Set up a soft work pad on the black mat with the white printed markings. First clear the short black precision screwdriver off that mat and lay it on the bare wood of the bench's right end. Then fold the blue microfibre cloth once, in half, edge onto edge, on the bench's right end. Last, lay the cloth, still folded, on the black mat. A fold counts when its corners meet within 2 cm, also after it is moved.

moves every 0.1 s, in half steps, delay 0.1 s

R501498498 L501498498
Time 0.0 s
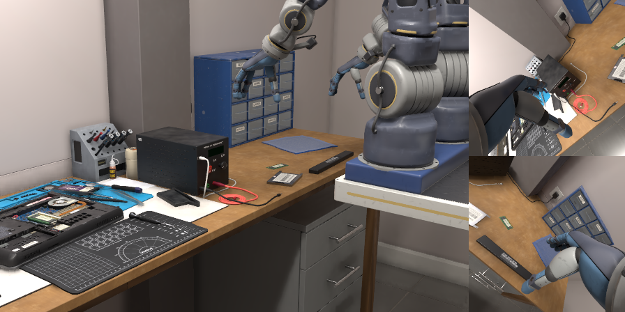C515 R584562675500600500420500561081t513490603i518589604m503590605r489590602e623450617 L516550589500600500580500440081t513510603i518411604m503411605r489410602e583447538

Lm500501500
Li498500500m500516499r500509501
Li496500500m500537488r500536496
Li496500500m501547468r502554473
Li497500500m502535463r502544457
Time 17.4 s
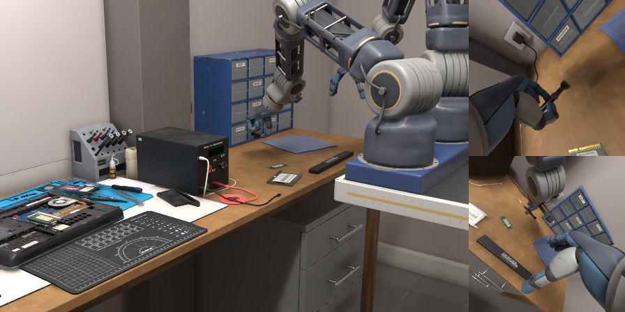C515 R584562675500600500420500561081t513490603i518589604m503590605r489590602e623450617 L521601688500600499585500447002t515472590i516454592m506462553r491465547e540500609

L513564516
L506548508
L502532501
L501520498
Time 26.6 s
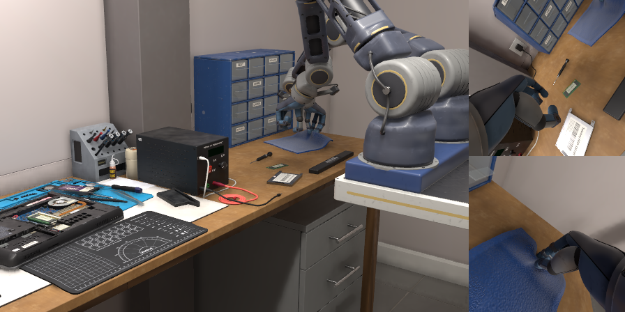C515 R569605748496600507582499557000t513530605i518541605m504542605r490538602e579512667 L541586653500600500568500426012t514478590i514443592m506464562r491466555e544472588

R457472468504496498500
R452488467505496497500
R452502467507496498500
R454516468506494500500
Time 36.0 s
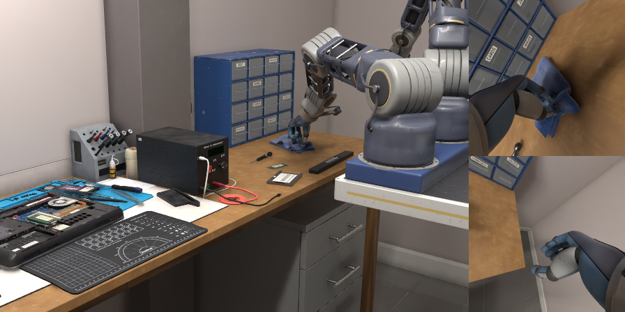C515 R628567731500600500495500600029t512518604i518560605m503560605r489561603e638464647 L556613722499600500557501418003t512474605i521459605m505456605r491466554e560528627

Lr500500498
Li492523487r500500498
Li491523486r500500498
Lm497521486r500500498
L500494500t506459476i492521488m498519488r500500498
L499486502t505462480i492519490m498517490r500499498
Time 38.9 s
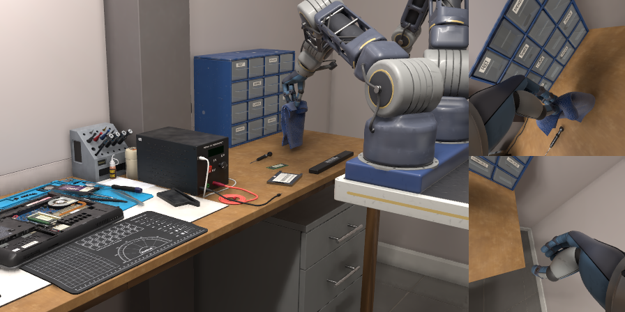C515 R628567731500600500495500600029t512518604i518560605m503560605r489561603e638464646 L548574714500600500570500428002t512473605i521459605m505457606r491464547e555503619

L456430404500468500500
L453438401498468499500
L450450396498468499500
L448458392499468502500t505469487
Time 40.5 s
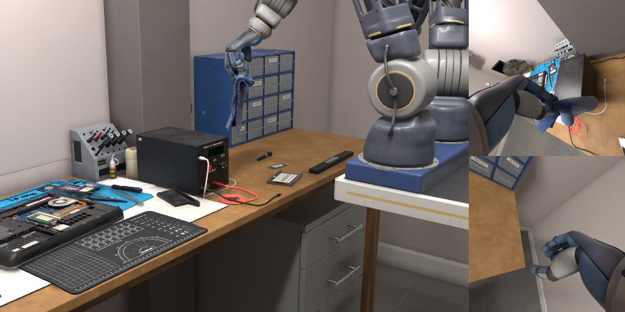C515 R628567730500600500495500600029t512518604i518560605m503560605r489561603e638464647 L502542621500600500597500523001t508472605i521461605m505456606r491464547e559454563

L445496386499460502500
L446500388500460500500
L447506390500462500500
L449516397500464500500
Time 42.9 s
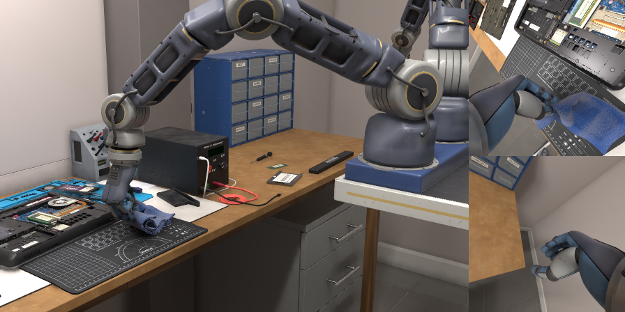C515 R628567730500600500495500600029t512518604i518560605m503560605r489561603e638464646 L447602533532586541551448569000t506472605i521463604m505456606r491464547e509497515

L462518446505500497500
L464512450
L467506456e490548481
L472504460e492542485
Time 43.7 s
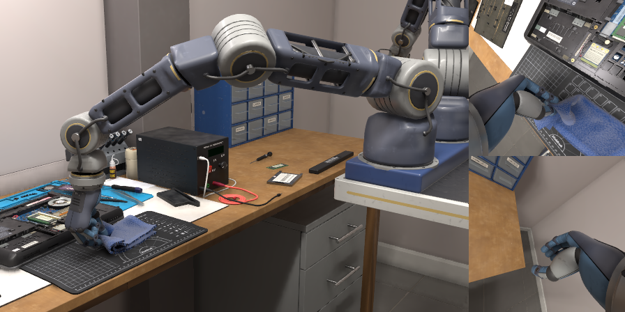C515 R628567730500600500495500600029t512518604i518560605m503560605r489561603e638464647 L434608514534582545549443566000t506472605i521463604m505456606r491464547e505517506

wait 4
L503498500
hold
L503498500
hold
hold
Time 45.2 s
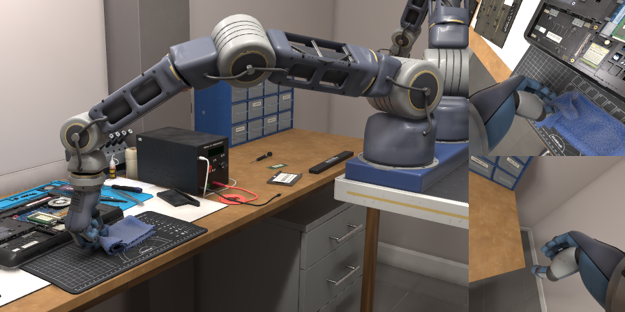C515 R628567730500600500495500600029t512518604i518560605m503560605r489561603e638464647 L434608515534582545549443566014t511474604i521449606m505446605r491465552e505517506

Lt501506500i499493499m500496500r500501503
Lt500501500i500498500
L500496500t499499500
L498490496t500494499
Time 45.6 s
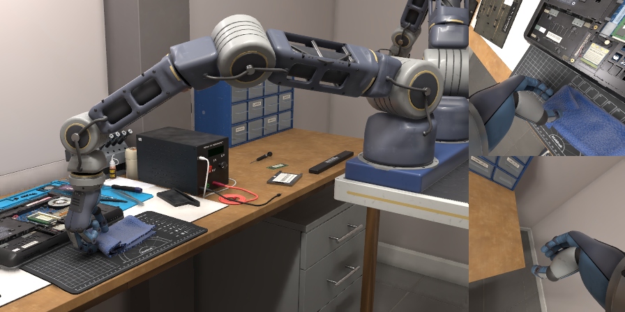C515 R628567730500600500495500600029t512518604i518560605m503560605r489561603e638464647 L434608515534582545549443566030t513482604i520439605m505439605r491466556e505517506

L497484492t500489498i499503500m500504499r500500498
L492472485t500501500i500501500m500501500r500500499
L490464484499500502500
L495466490492500506500r500500501
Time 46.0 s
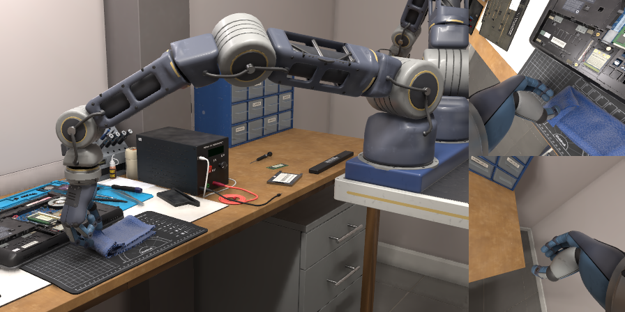C515 R628567730500600500495500600029t512518604i518560605m503560605r489561603e638464647 L432604513534582545549443566023t513477603i520441605m505441605r491466555e505516506

L502474501485500511500
L511482515480500514500
R501498498 L520490523476500519500
L522492527473500519500
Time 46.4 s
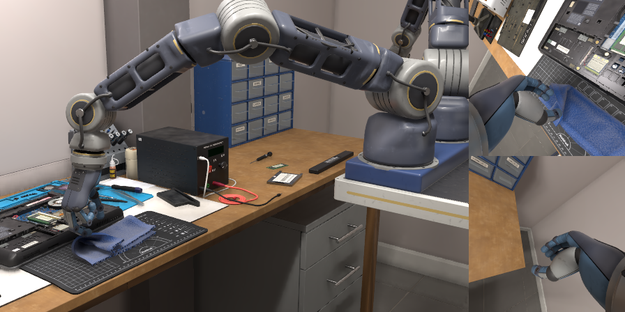C515 R628567730500600500495500600029t512518604i518560605m503560605r489561603e638464647 L433599514526590535553456572028t513481604i520440605m505441605r491466555e507507509

L523492528473500519500
L523494528475500520500e507450575
L522494527475500520500e506460582
L520494525474500517500
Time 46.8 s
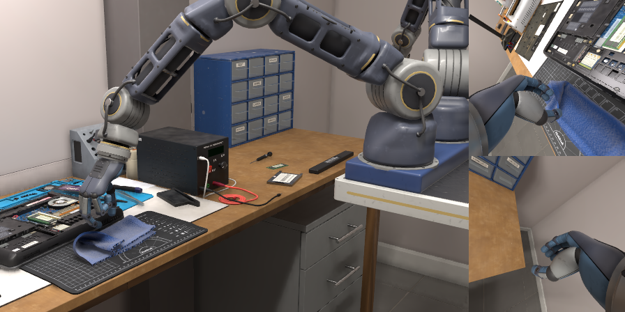C515 R628567730500600500495500600029t512518604i518560605m503560605r489561603e638464647 L437598519512598516559480579028t513481604i520440605m505441605r491466555e509493524

L519494524477500517500
L515496516484500513500
L509496511491500508500
L505498504495498503500
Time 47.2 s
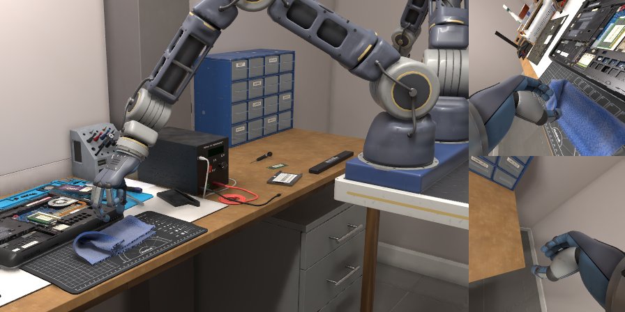C515 R628567730500600500495500600029t512518604i518560605m503560605r489561603e638464646 L440598523501600501560498580028t513481604i520440605m505441605r491466555e510488541

hold
L501500498500500500500
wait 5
L503500497
hold
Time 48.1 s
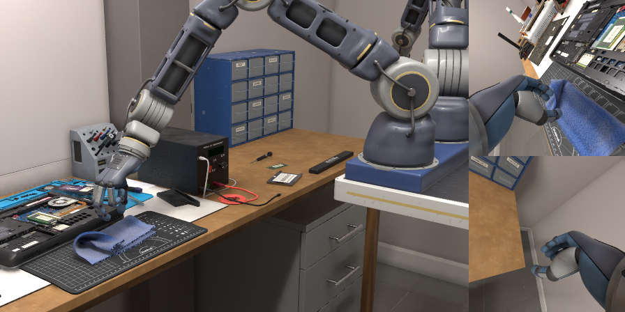C515 R628567730500600500495500600029t512518604i518560605m503560605r489561603e638464646 L441598524500600500560500580028t513481604i520440605m505441605r491466555e510488544

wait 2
Lt500497500i500501500m500502500
L503502500t500491499i499504500m500504499r500500498
L506506500t500497500i500501500m500502500r501500500
L508508499t500491498i499505499m500505498r500500498
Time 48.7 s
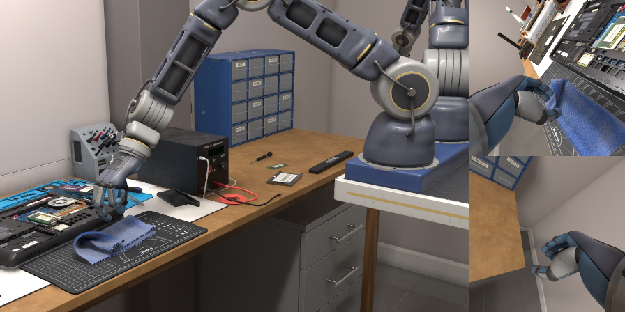C515 R628567730500600500495500600029t512518604i518560605m503560605r489561603e638464646 L441598524500600500560500580023t513478604i520442605m505442605r491466555e510488544

L510510501t500498501i500504501m500504501r500500501
L509510502i500503501
L507510501t500500501i500503500m500503501
L508510499t500497501i500506500m500505500
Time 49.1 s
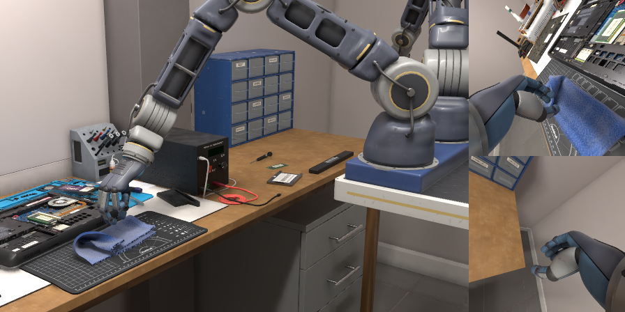C515 R628567730500600500495500600029t512518604i518560605m503560605r489561603e638464646 L443601524500600500560500580014t513473604i520446606m505447605r492466555e510489545

L508512499t500496500i500506500m500505500
L507514501t500495500i500505500m500505500
L506520500t500494500i500507500m500506500
L503524497i500506500m500506500
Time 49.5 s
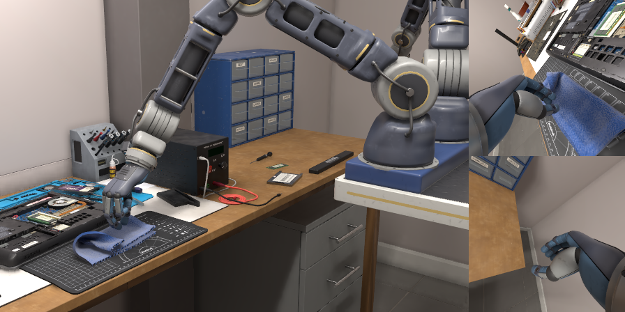C515 R628567730500600500495500600029t512518604i518560605m503560605r489561603e638464646 L444604524500600500560500580005t513470605i520452606m505452606r492466555e509491547

L495524488t500495500i500505499
L487520481t500493498i499506498m500504498
L484510473t501486495i498507497m499507496r500500498
L478500468t503476488i496513494m499511493
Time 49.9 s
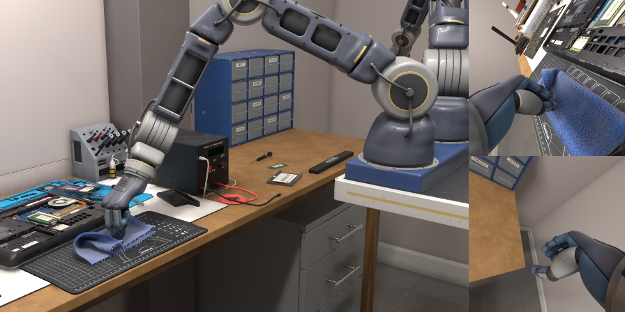C515 R628567730500600500495500600029t512518604i518560605m503560605r489561603e638464646 L443609522500600500560500580000t513465605i520458605m505458606r492466555e506495547

L476498463t503475487i496513494m499512493r500500497
L475496462t503477488e493514462
L475496462t502482490r500500498e494514461
L475496462t502486492m500504498r500500498
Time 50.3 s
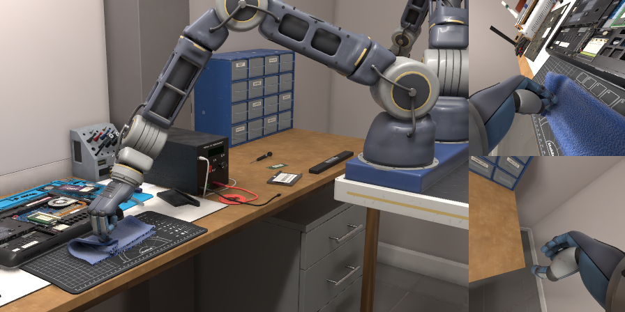C515 R628567730500600500495500600029t512518604i518560605m503560605r489561603e638464646 L437609515500600500560500580000t513454601i521462604m504466601r492466553e504498540

L473496461r500500498
L472494462r500500498
L476488466r500500498
L483476474r500499498
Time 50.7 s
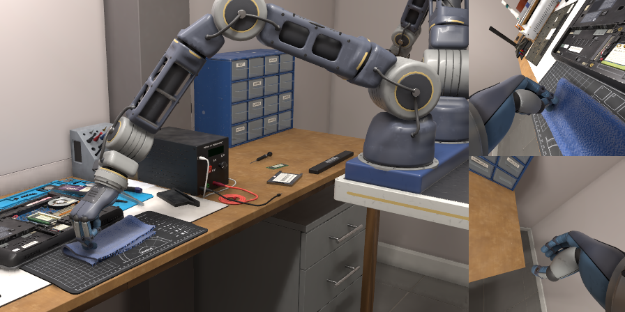C515 R628567730500600500495500600029t512518604i518560605m503560605r489561603e638464646 L431609506500600500560500580000t513454600i521462604m504466601r492466550e503502532

L493462486t501498499i498502499m500497501
L500452497r500499500
L502458501t501497499
L503470500t501492496i497506497m500501500r500499498
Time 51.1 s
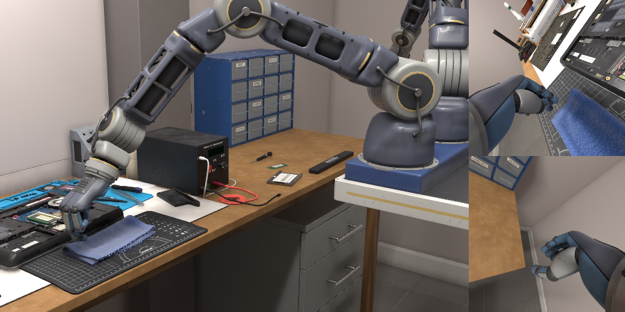C515 R628567730500600500495500600029t512518604i518560605m503560605r489561603e638464646 L429602503500600500560500580000t513455601i521461604m504465601r492465548e505499529

L503486500t500501500i499502499m500497503
Lt499506502i500500501m501495504
Lr500500501
Lm500494504r500500502
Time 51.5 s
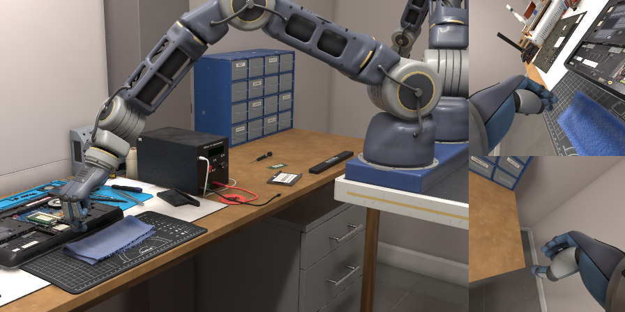C515 R628567730500600500495500600029t512518604i518560605m503560605r489561603e638464646 L429598503500600500560500580000t513455601i521459605m504466601r492464547e506496529

Lt498506501i500501500r500501503
Li501500500r500501504
Lt497505501
Lt497504501m500494504
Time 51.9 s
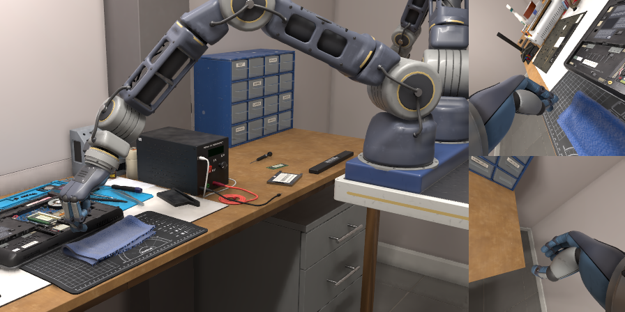C515 R628567730500600500495500600029t512518604i518560605m503560605r489561603e638464646 L429598503500600500560500580000t513457601i522459605m504466601r492465550e506496529

L506494500
L513486498500502500500t497507501i501498500m500492504r500500501
L526474494500506500500t496513502i501492502m499485505r500501503
L546456490500510500500t496516502i501490502m499483505r500501504e535444493
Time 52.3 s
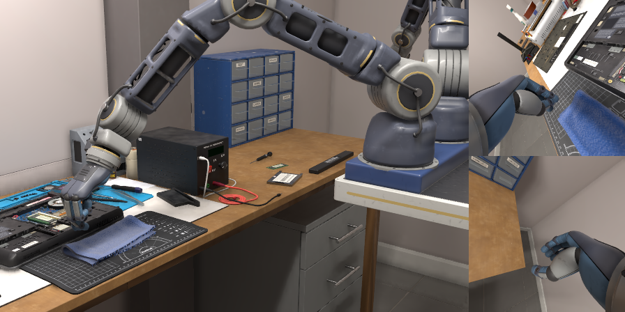C515 R628567730500600500495500600029t512518604i518560605m503560605r489561603e638464646 L430597503500600500560500580000t513457600i522460605m504466601r492465552e507495529

L561440487500512500500t496518502i501489502m499482505e548428494
L570432486500512500500t497514501i501489501m500487502e558422497
L573432486500514500500t499509501i500492500m501491501
L570434486500514500500t501507501i498493499m501493500
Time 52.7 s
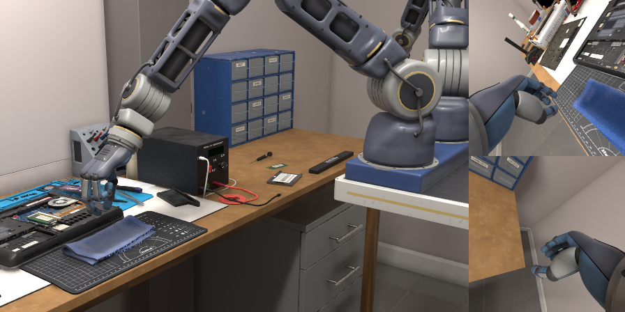C515 R628567730500600500495500600029t512518604i518560605m503560605r489561603e638464646 L442585501500600499567500575013t510474602i523447607m503448605r492466556e517480528

L561442487501512498500t501506501i499495499m501494500
L545458491501508498500i498496499
L528474495500506500500t501502501
L514488496
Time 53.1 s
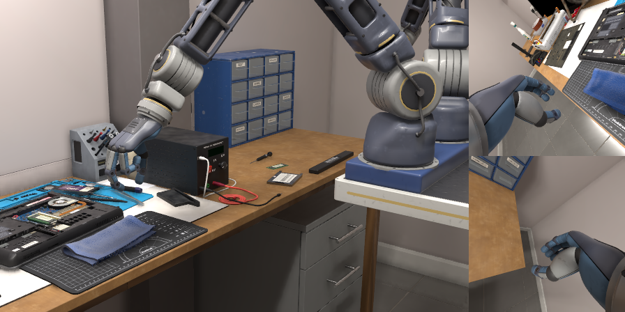C515 R628567730500600500495500600029t512518604i518560605m503560605r489561603e638464646 L455573498500600500573500568029t511481603i522440606m505440606r492466556e530468528

hold
hold
Lt501500501i499500500
hold
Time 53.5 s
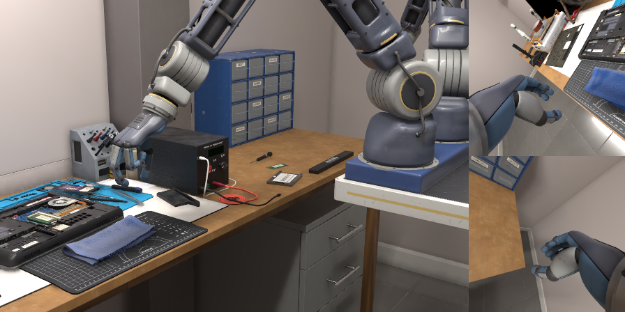C515 R628567730500600500495500600029t512518604i518560605m503560605r489561603e638464646 L456572498500600500574500567030t511482604i521439606m505439606r492466556e532466528

Lt501500500
hold
hold
hold
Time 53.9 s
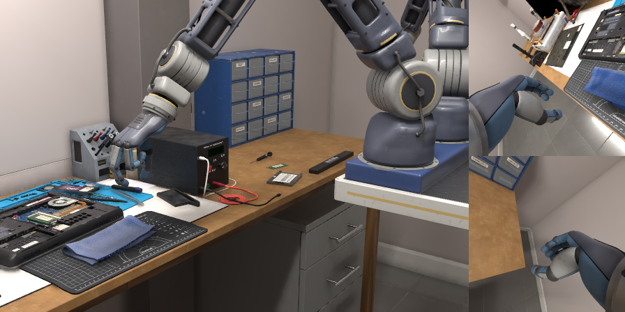C515 R628567730500600500495500600029t512518604i518560605m503560605r489561603e638464646 L456572498500600500574500567030t512482604i520439606m505439606r492466556e532466528

hold
hold
hold
hold
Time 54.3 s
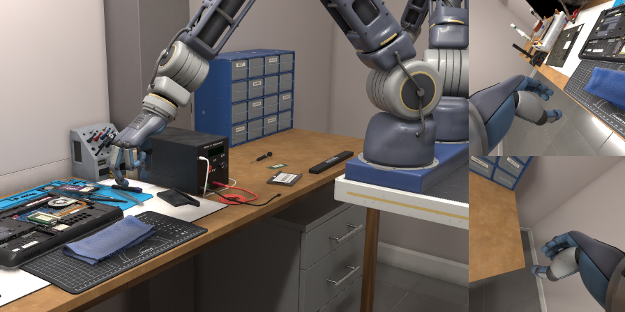C515 R628567730500600500495500600029t512518604i518560605m503560605r489561603e638464646 L456572498500600500574500567030t512482604i520439606m505439606r492466556e532466528

done
